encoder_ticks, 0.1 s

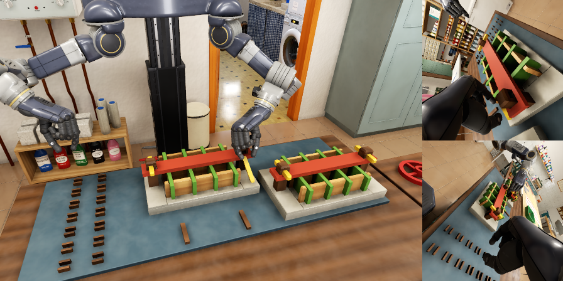R joints 76 75 -67 86 110 -92 -81, 450 -337 186, 24 2 -97, 3 100 3, 9, tips 15 30 124, 15 64 126, 6 44 74, -10 40 66, -21 40 59. L joints 49 57 -65 96 76 -75 -62, 523 137 122, 39 1 -92, -4 100 -1, 11, tips 15 -29 124, 15 -65 125, 6 -44 74, -10 -40 66, -21 -39 60. Torso joints 578. Base. Camera 1119 -144 596, -80 23 -55, 28 96 1
2912,2906,1283,3031,3297,1005,1127,9,15,30,124,15,64,126,6,44,74,-10,40,66,-21,40,59,2604,2694,1304,3136,2910,1197,1346,11,15,-29,124,15,-65,125,6,-44,74,-10,-40,66,-21,-39,60,578,0,0,2048

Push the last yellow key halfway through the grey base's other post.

2912,2906,1283,3031,3297,1005,1127,9,15,29,124,15,64,125,6,44,74,-10,40,66,-21,40,59,2566,2721,1321,3064,2947,1169,1359,11,16,-28,124,15,-65,125,6,-44,74,-10,-40,66,-21,-39,60,578,0,0,2048
